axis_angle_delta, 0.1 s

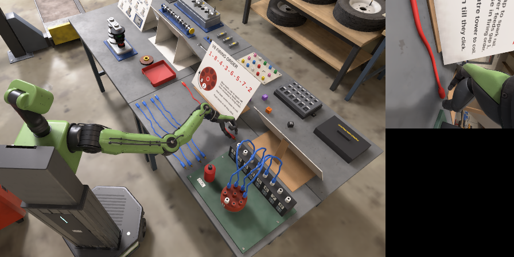R 319 -803 851, -64 -46 -61, 59 -81 0, 16, tips 15 25 124, 15 68 125, 6 43 74, -10 40 66. Base. Camera -560 -612 2113, 58 2 -81, 4 -100 0

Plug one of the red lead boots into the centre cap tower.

position: 0.1 0.1 -1.5; rotation: 0.40 -0.78 0.47 1.2; thumb: 0.0 0.0 0.0; index: 0.0 0.0 0.0; middle: 0.0 0.0 0.0; ring: 0.0 0.0 0.0
base: 0.0 0.0 0.0
